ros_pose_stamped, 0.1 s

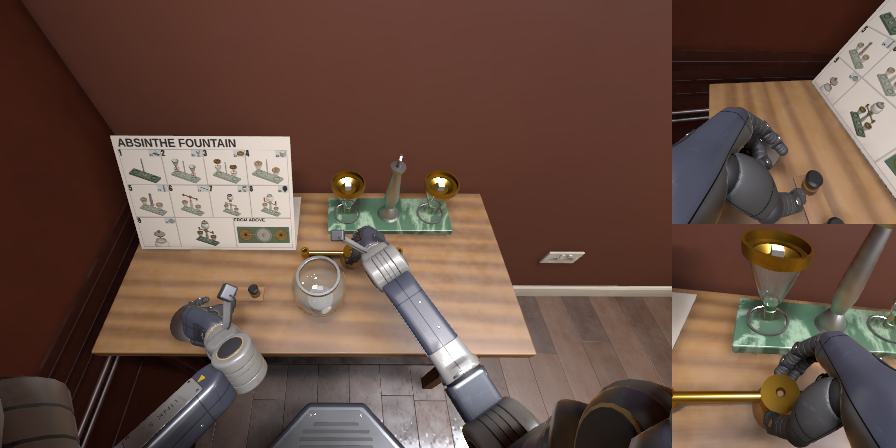R 518 -40 46, 16 39 -91, 93 -38 0, 37, tips 15 20 124, 24 72 125, 6 73 125, -10 40 62, -21 40 56. L 373 263 76, 71 0 -71, 0 -100 0, 26, tips 15 -18 124, 15 -75 126, 6 -44 74, -10 -40 66, -22 -39 60. Base. Head 0 54. Camera 106 1 734, 59 0 -81, 0 -100 0
right_pose: {position: {x: 0.5183, y: -0.0403, z: 0.0460}, orientation: {x: -0.810, y: -0.545, z: -0.181, w: 0.120}}
right_gripper: {position: 0.0370}
right_thumb: {thumb_x: 0.0148, thumb_y: 0.0204, thumb_z: 0.1241}
right_index: {index_x: 0.0235, index_y: 0.0723, index_z: 0.1253}
right_middle: {middle_x: 0.0061, middle_y: 0.0726, middle_z: 0.1251}
right_ring: {ring_x: -0.0097, ring_y: 0.0405, ring_z: 0.0618}
right_little: {little_x: -0.0209, little_y: 0.0400, little_z: 0.0557}
left_pose: {position: {x: 0.3727, y: 0.2630, z: 0.0761}, orientation: {x: 0.924, y: 0.000, z: 0.381, w: 0.002}}
left_gripper: {position: 0.0261}
left_thumb: {thumb_x: 0.0154, thumb_y: -0.0182, thumb_z: 0.1241}
left_index: {index_x: 0.0151, index_y: -0.0749, index_z: 0.1257}
left_middle: {middle_x: 0.0062, middle_y: -0.0436, middle_z: 0.0743}
left_ring: {ring_x: -0.0100, ring_y: -0.0404, ring_z: 0.0658}
left_little: {little_x: -0.0215, little_y: -0.0390, little_z: 0.0595}
base: {forward: 0.0000, left: 0.0000, turn_left: 0.000}
head: {pan: 0.002, tilt: 0.941}

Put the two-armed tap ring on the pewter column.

right_pose: {position: {x: 0.5181, y: -0.0403, z: 0.0465}, orientation: {x: -0.810, y: -0.545, z: -0.181, w: 0.120}}
right_gripper: {position: 0.0224}
right_thumb: {thumb_x: 0.0159, thumb_y: 0.0363, thumb_z: 0.1204}
right_index: {index_x: 0.0225, index_y: 0.0628, index_z: 0.1235}
right_middle: {middle_x: 0.0060, middle_y: 0.0631, middle_z: 0.1222}
right_ring: {ring_x: -0.0097, ring_y: 0.0405, ring_z: 0.0588}
right_little: {little_x: -0.0210, little_y: 0.0398, little_z: 0.0542}
left_pose: {position: {x: 0.3725, y: 0.2629, z: 0.0762}, orientation: {x: 0.924, y: 0.000, z: 0.381, w: 0.002}}
left_gripper: {position: 0.0258}
left_thumb: {thumb_x: 0.0155, thumb_y: -0.0182, thumb_z: 0.1241}
left_index: {index_x: 0.0150, index_y: -0.0750, index_z: 0.1256}
left_middle: {middle_x: 0.0066, middle_y: -0.0438, middle_z: 0.0736}
left_ring: {ring_x: -0.0101, ring_y: -0.0404, ring_z: 0.0658}
left_little: {little_x: -0.0213, little_y: -0.0390, little_z: 0.0596}
base: {forward: 0.0000, left: -0.0001, turn_left: 0.000}
head: {pan: 0.005, tilt: 0.941}
